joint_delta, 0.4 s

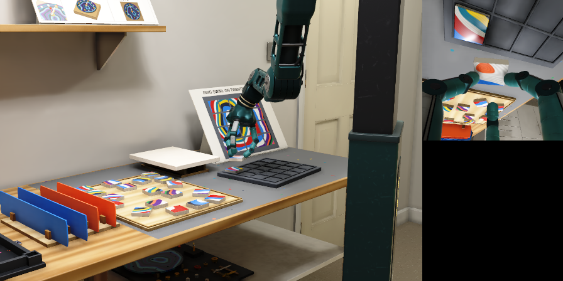R joints 61 17 77 28 -78 154, 333 -292 97, -2 38 -93, -86 47 21, 46, tips 0 -30 154, 23 13 153, -32 18 152. Torso joints 823. Base. Camera -217 1375 479, 35 -92 -19, -93 -36 0

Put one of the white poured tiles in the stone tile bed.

R587552354495640507485t500508498i488493495m500500500 B500500500
